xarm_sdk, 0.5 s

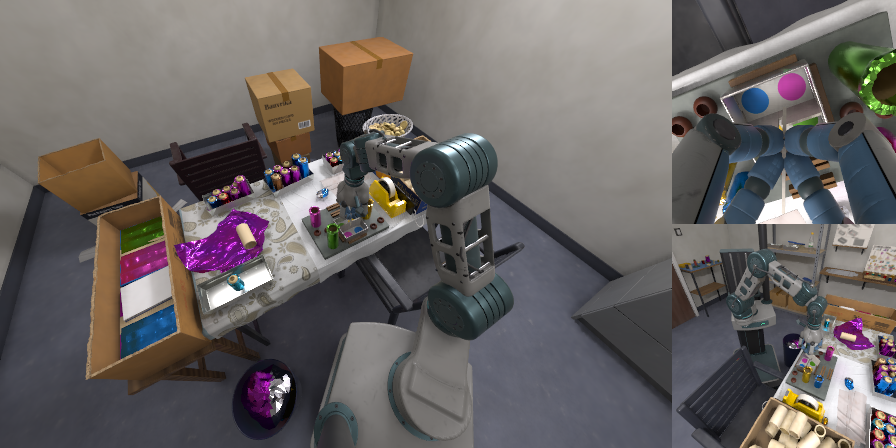R 503 294 133, 0 0 -100, 32 95 0, 6, tips 0 -12 156, 13 0 156, 0 12 156, -13 0 156. Base. Head 19 54. Camera 9 186 765, 56 19 -81, 32 -95 0
arm.set_servo_cartesian([503.2, 294.3, 133.1, 179.8, 0.1, 161.5])
arm.set_gripper_position(30)
arm.move_thumb(0.0, -12.2, 156.0)
arm.move_index(12.7, 0.0, 155.5)
arm.move_middle(0.0, 12.5, 155.7)
arm.move_ring(-12.5, 0.0, 155.7)
base.move(0.0, 0.0, 0.0)
head.move(18.5, 54.2)

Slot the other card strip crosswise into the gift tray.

arm.set_servo_cartesian([490.8, 275.8, 121.7, 180.1, 0.0, 171.8])
arm.set_gripper_position(0)
arm.move_thumb(0.0, -8.4, 153.7)
arm.move_index(6.1, 0.0, 152.2)
arm.move_middle(0.0, 5.8, 152.3)
arm.move_ring(-5.8, 0.0, 152.3)
base.move(0.1, 0.0, 0.0)
